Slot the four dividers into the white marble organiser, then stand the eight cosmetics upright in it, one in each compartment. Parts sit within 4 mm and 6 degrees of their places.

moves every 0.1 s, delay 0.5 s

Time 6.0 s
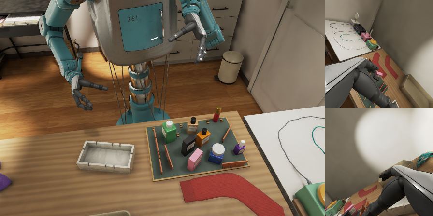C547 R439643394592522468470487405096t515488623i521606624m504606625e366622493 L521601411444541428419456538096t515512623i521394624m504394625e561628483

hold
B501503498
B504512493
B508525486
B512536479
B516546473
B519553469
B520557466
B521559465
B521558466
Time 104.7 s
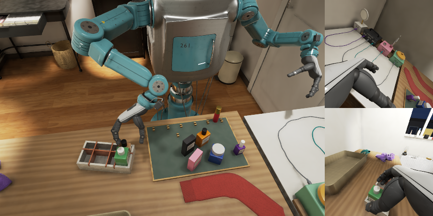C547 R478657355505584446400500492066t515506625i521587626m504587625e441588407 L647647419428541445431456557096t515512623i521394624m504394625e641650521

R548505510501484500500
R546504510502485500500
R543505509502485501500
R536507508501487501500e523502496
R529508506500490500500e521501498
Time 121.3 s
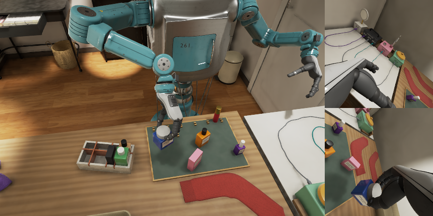C547 R498647357466592480552500414042t516516626i522573626m505573626e434579413 L647647419428541445431456557096t515512623i521394624m504394625e641649521

R447494496500518501500e482503518
R448496496500518500500e483511516
R450507496500516500500e485514514
R455519496500514501500e490514508
R470533497500510501500e497514502
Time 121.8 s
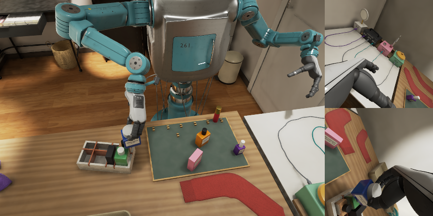C547 R469644355462592491522500403042t516516626i522573626m505573626e421581423 L647647419428541445431456557096t515512623i521394624m504394625e641650521

R485541499500505500500e501513496
R495540500
R499532500
R501521500
R501512500
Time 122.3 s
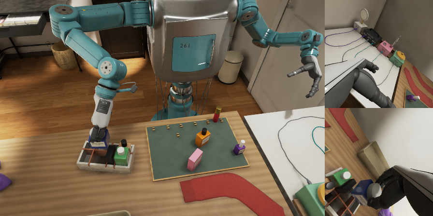C547 R442651353460592503492500400042t516516626i522573626m505573626e415587429 L647647419428541445431456557096t515512623i521394624m504394625e641649521

R501505500e500506500
R501502500e499506501
R500501501e499504501
hold
hold
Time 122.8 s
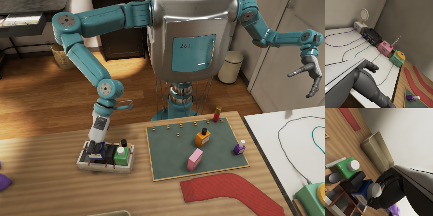C547 R441665353460592504491500400042t516516626i522573626m505573626e417592426 L647647419428541445431456557096t515512623i521394624m504394625e641650521

hold
R500499500
hold
hold
R500502498500502501500
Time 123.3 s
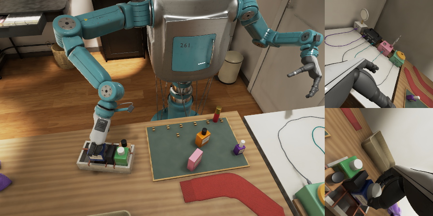C547 R441667353460592504491500400042t516516626i522573626m505573626e416594427 L647647419428541445431456557096t515512623i521394624m504394625e641649521

R501504497500504501500
R501507498
R500509500
R500512500
R500515500
R500516500
R500514500
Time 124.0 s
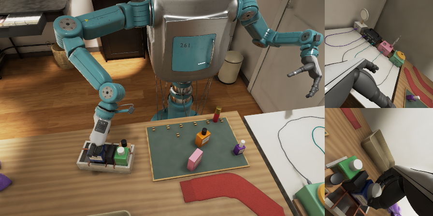C547 R441669353460591505488500401042t516516626i522573626m505573626e418594425 L647647419428541445431456557096t515512623i521394624m504394625e641649521

R500511500
R501509500
R501506500
R500504500
hold
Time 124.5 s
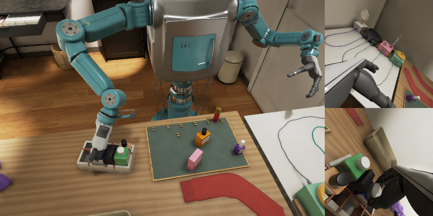C547 R441676353460591505488500401042t516516626i522573626m505573626e419597423 L647647419428541445431456557096t515512623i521394624m504394625e641649521

hold
hold
Rt500503500i499500500m499500500
Rt501500500i500499500m500499500
Rt500499500i500501500m500501500
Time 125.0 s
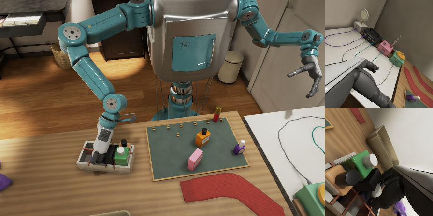C547 R441680352460591505488500401042t516516626i522573626m505573626e420599422 L647647419428541445431456557096t515512623i521394624m504394625e641649521

R500499501t500499500i500501500m501501500
Rt500498500i500502500m500502500
R500498500t500497500i500503500m500503500
R500493500t500494499i500508499m500508499
R501487500t500491499i500512499m500512499
R502477500499501499500t500490499i500513499m500513499
R505469499499502498500
